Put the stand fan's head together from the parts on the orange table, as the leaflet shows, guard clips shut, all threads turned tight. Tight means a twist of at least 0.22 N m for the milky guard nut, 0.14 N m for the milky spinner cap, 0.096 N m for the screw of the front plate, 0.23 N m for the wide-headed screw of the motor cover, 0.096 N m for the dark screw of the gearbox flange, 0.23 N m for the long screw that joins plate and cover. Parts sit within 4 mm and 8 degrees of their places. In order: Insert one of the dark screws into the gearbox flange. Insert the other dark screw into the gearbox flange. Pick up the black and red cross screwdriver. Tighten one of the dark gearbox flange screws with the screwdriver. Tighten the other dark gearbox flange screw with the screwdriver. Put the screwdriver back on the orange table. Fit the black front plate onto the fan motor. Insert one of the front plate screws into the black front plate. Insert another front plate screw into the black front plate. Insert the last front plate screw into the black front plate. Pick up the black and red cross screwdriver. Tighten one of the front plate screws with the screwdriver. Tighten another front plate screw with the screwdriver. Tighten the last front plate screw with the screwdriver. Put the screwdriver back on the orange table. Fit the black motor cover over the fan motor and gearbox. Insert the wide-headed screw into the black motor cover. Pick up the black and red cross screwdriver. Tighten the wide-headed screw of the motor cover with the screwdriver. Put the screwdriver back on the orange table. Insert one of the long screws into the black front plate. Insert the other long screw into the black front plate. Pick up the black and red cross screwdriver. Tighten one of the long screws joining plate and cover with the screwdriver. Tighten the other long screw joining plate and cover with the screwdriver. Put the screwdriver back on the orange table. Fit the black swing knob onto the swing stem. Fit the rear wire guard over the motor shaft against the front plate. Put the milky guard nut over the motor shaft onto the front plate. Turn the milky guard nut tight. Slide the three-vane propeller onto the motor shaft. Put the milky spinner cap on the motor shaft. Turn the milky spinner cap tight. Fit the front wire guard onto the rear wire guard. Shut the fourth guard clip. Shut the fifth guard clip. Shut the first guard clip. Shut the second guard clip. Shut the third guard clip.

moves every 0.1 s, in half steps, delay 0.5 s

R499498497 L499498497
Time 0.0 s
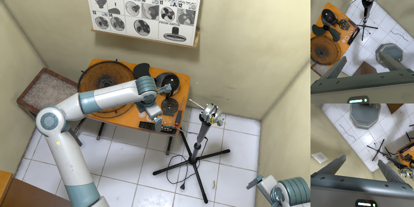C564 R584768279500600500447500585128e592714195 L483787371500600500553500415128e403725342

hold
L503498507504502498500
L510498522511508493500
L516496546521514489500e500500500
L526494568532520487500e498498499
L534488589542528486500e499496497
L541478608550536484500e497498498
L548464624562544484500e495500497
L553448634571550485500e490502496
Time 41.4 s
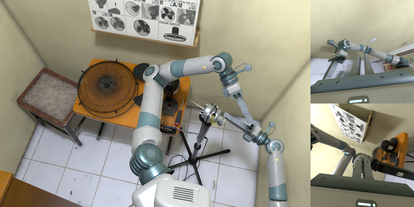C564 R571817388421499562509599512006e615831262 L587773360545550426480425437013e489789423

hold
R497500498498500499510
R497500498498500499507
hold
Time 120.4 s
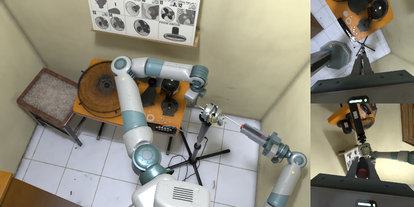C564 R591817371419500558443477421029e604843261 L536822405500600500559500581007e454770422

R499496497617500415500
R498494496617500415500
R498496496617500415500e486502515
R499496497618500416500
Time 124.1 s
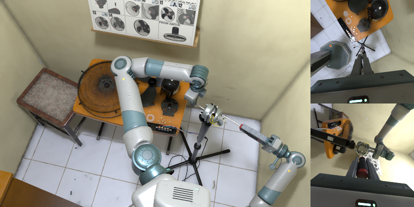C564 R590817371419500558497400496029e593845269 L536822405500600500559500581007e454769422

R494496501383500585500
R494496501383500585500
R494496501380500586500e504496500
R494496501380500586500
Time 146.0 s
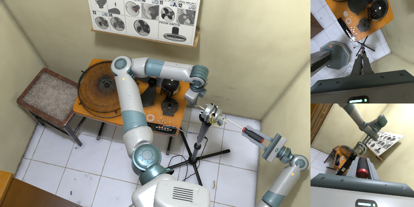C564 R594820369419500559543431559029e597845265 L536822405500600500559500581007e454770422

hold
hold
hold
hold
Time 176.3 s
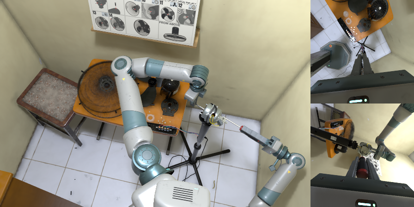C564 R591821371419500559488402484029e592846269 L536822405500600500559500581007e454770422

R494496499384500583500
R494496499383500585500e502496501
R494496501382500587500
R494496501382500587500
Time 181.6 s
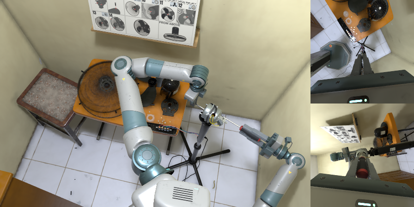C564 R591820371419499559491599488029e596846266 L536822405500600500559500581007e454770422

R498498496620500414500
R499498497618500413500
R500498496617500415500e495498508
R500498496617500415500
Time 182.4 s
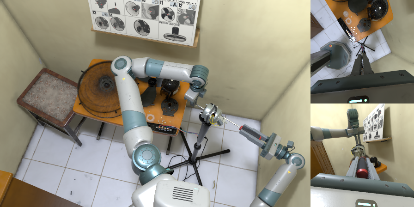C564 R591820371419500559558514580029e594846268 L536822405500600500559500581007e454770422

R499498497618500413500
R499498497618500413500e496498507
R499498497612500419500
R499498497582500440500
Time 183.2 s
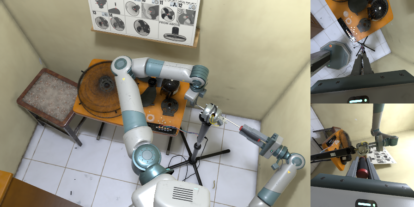C564 R591821370419500559508401511029e592846269 L536822405500600500559500581007e454770422

hold
R498496499
R497496501
R493496503
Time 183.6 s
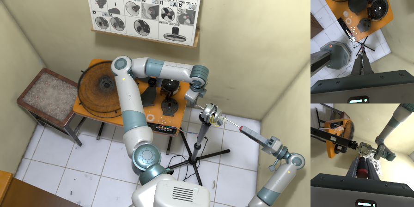C564 R591821371419500559488402483029e592846269 L536822405500600500559500581007e454770422

R490498505495500504500
R491498504465500525500e515496488
R493498500430500551500
R493496500402500571500
R493496500389500579500
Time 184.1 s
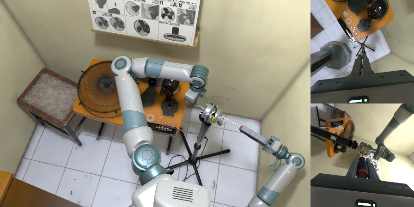C564 R591821371419500559487402483029e592846270 L536822405500600500559500581007e454770422

R494496501384500583500
R494496501383500585500e506498499
R494496501382500587500
R493496500380500586500
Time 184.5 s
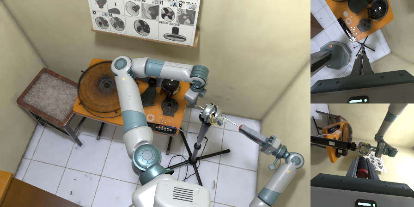C564 R590821371419500559508401511029e594846267 L536822405500600500559500581007e454769422

R493496500380500586500
R493496500382500587500e506496499
R494496501382500587500
R494496501382500587500
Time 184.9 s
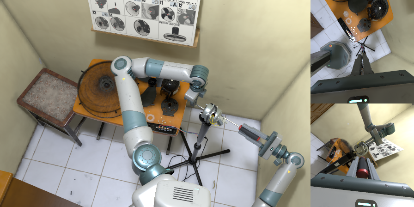C564 R590821371419500558546438564029e596846266 L536822405500600500559500581007e454770422

R494496501382500587500e508496498
R494496501382500587500
R494496501382500587500
R494496501380500586500e509496496
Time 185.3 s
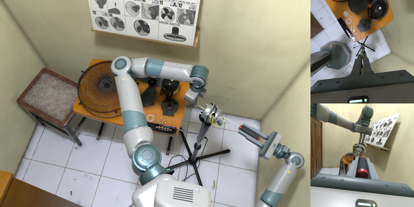C564 R590821371419500559558513580029e597845265 L536822405500600500559500581007e454769422

R494494501380500586500
R494496501382500587500
R494496501383502585500
R494496501383502585500e511496493
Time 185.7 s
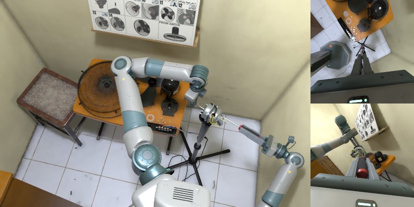C564 R590821371419500558535580549029e599845264 L536822405500600500559500581007e454769422

R494496501382502584500
R494496501380500586500
R494496501382500587500
R494496501382500587500e514492492
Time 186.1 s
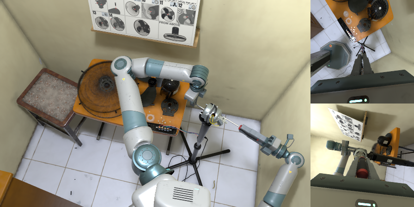C564 R590821372419500558492599489029e602844262 L536822405500600500559500581007e454770422

R493496500380502586500
R493496500380502586500
R493496500380502586500e517490492
R494496501382500587500
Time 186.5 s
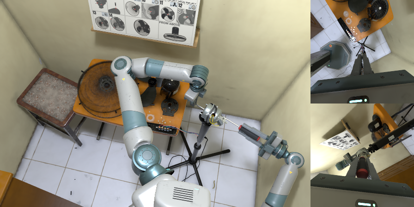C564 R590821372419500558453560435029e604843260 L536822405500600500559500581007e454770422

R494496501382500587500
R494496501388500581500
R494496501418500560500
R493496500452502536500
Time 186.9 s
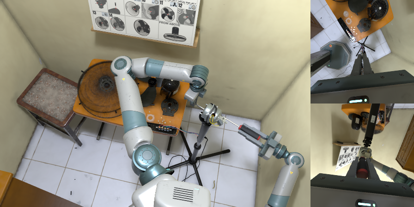C564 R590821371419500559442485420029e607842258 L536822405500600500559500581007e454770422

hold
hold
R494496501
hold
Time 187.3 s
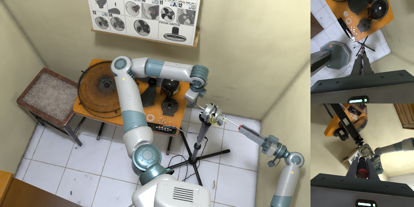C564 R590821372419500559463423448029e611840256 L536822405500600500559500581007e454769422

hold
R500496496
R507496493507500497500
R507496493536500476500e491506506
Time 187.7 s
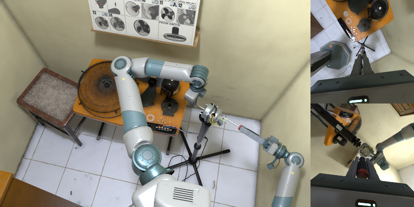C564 R590821371419500559468416456029e612839255 L536822405500600500559500581007e454769422

R507498493570500449500e484510514
R503498495596500430500e477512518
R499498497609500420500
R499498497615500418500
R499498497616500417500
R499498497616500417500
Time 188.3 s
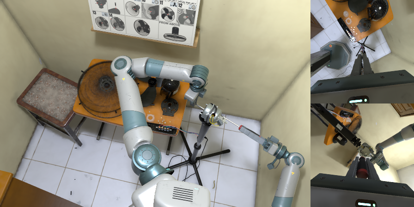C564 R591821371419500559463423449029e611840255 L536822405500600500559500581007e454770422

R499496497617502415500e478508520
R499496497617502415500
R499496497618500416500
R499496497617500415500
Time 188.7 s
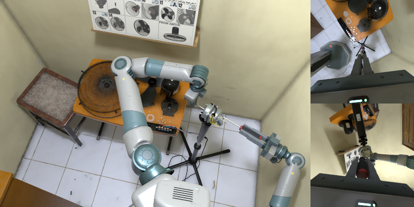C564 R591821371419500559442483420029e607842258 L536822405500600500559500581007e454770422

R499498497617500415500e484504518
R499498497617500415500
R499498497617500415500
R499496497617500418500
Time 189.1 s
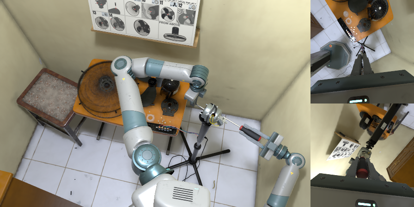C564 R591820371419500559451557434029e604844260 L536822405500600500559500581007e454769422

R499496497617500418500e483502515
R498498496616500417500
R498498496617500415500
R498498496617500415500
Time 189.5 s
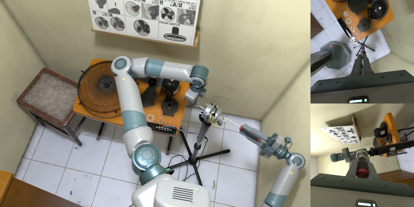C564 R591820371419500559490598486029e602844262 L536822405500600500559500581007e454770422

R499496497617500415500e486500515
R500496496617500415500
R498498496617500415500
R499498497617500415500
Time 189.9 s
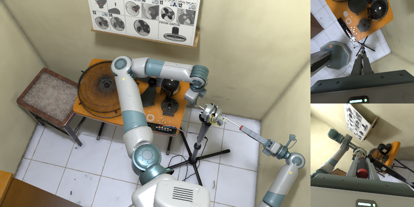C564 R591820371419499559533582546029e599845263 L536822405500600500559500581007e454770422

R499498497618500416500e490498513
R499498497617500415500
R498498496617500415500
R499498497617500415500
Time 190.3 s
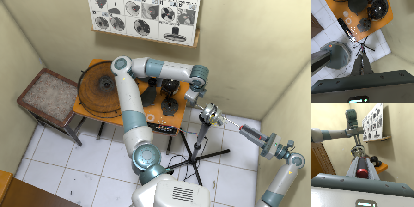C564 R591820371419500559558518580029e597846265 L536822405500600500559500581007e454770422

R499498497617500415500e493498512
R499498497617500415500
R499498497611500421500
R499498497581500442500
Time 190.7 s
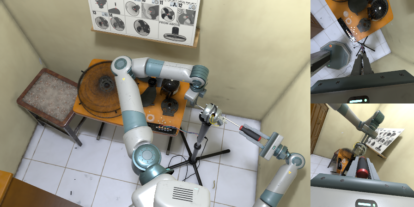C564 R591820371419500559549444567029e596846266 L536822405500600500559500581007e454770422

R499498497547500466500
hold
hold
hold
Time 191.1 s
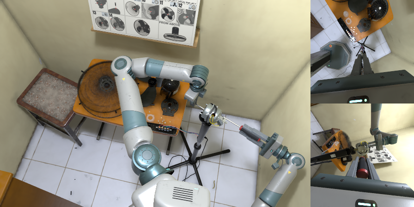C564 R591820371419500559511402515029e595846267 L536822405500600500559500581007e454770422

hold
R498500496
hold
hold
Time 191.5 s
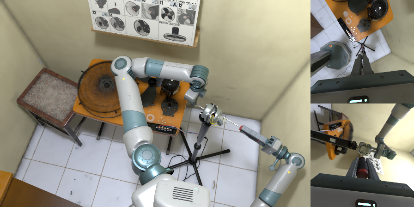C564 R591820371419500559491401488029e595846267 L536822405500600500559500581007e454770422

hold
hold
hold
R497498498
R492498502
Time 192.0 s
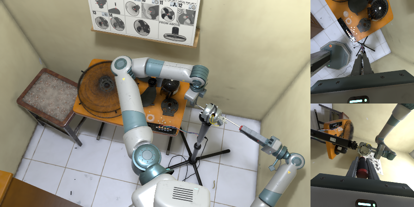C564 R591821371419500559491401487029e594846267 L536822405500600500559500581007e454770422

R488498504495500504500
R491496504465500525500e495498508
R492496502432500549500e497496508
R492496502404500570500
R492496502391500580500
R492496502384500583500
R492496502383498585500e506496501
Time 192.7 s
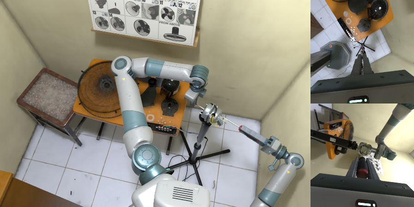C564 R590821371419500559492401489029e594846267 L536822405500600500559500581007e454770422

R492496502383498585500
R492496502383500585500
R492496502383500585500e504496500
R492494502383500585500
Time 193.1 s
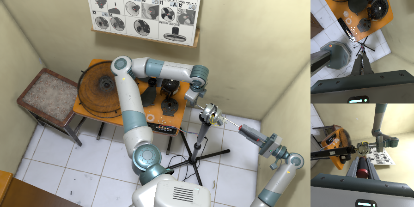C564 R590821371419500559527411537029e595846266 L536822405500600500559500581007e454769422

R492496502383500585500
R492496502383500585500
R492496502384500588500e506496501
R491494504382500587500
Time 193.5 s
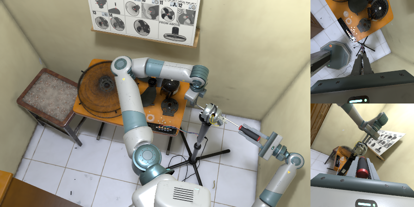C564 R590821371419500559556469577029e596846266 L536822405500600500559500581007e454770422

R491494504382500587500
R491494504385500586500
R491496504385500586500e507496500
R492496502385500586500e507498500
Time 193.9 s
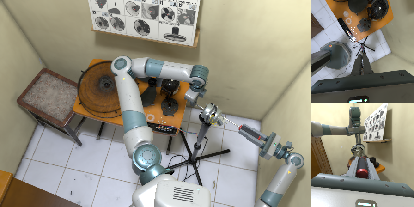C564 R590821371419500559553545572029e598845264 L536822405500600500559500581007e454769422

R489496503385500586500
R489494503382500587500
R489494503382500587500
R489494503382498587500e511492497
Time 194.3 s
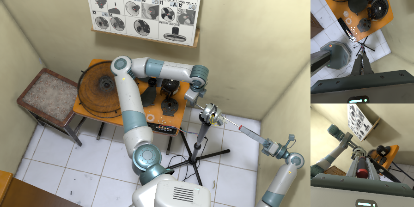C564 R590821371419500559519595525029e600845263 L536822405500600500559500581007e454769422

R490496501385500586500e510492499
R489496503385500586500e510492499
R489496503385500586500e514490497
R489494503383498585500e517488496
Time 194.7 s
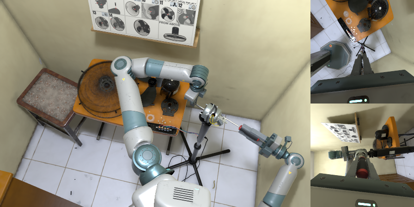C564 R590821371419500559474590464029e602845261 L536822405500600500559500581007e454770422

R489494503382498587500e518488494
R490494501383498585500e519488496
R490496501384500588500
R487496501390500582500
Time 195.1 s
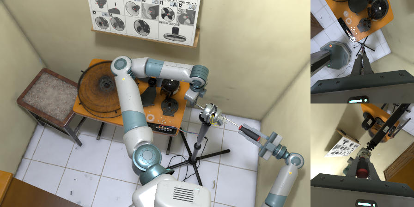C564 R590821371420500560444532424029e604844259 L536822405500600500559500581007e454769422

R489494503420498561500
R489494503452498536500
hold
hold
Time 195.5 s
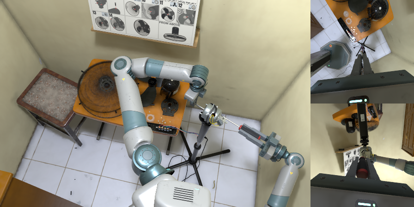C564 R590821371420501559446456428029e607842257 L536822405500600500559500581007e454770422

hold
hold
R504496490
R517496480508498495500
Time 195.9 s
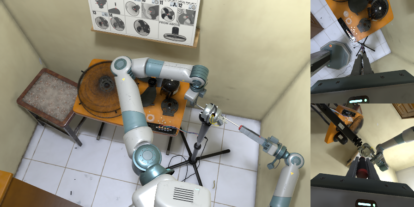C564 R590821371420501559466417455029e610841256 L536822405500600500559500581007e454770422

R520496479536498476500
R519496484571500450500e491504506
R508496491597500431500e479508515
R502498497611500421500e476510520
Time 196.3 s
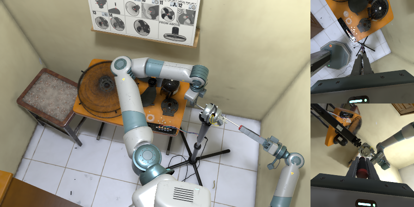C564 R590821371419501559468416457029e610841256 L536822405500600500559500581007e454770422

R499498497616500417500
R499498497617502415500
R499496497617502415500
R499496497617502415500e479506518
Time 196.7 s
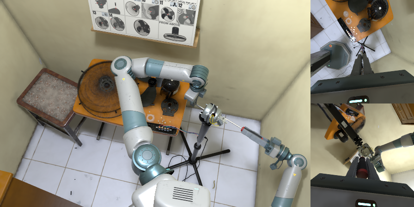C564 R593821369419500559453440435029e609842256 L536822405500600500559500581007e454770422

R499496497617500415500
R499498497617500415500
R499498497617500415500
R499498497617500415500e484504518
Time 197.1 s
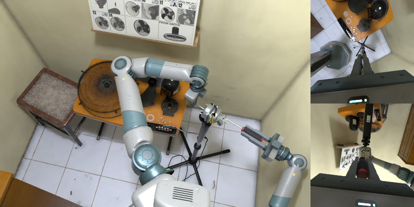C564 R593821369419500559441512420029e606843258 L536822405500600500559500581007e454770422

R499496497618500416500
R499496497618500416500
R499496497618500416500
R499496497617500415500e486500515
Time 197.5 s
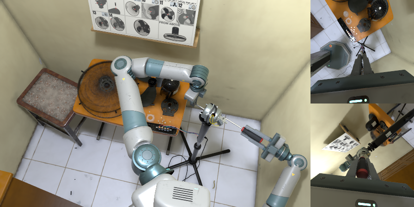C564 R593821369419500559464579450029e603844260 L536822405500600500559500581007e454769422

R498496496617500415500
R498498496617500415500
R498498496617500415500
R500498496618500416500e490498513
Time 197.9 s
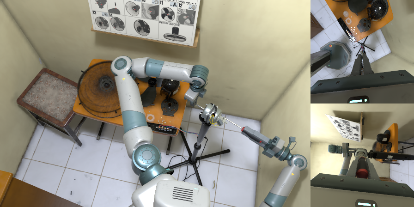C564 R593821369419499559507599510029e601845262 L536822405500600500559500581007e454770422

R500498496618500416500
R499498497617500415500
R499498497617500415500e490498513
R498496496617500415500
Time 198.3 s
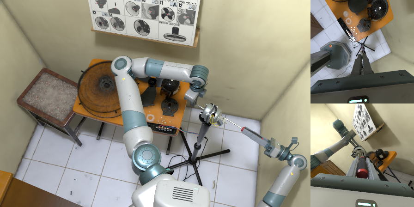C564 R593821369419500559546562564029e599845264 L536822405500600500559500581007e454770422

R498498496617500415500
R498498496617500415500
R499498497617500415500e494500510
R499498497618500416500
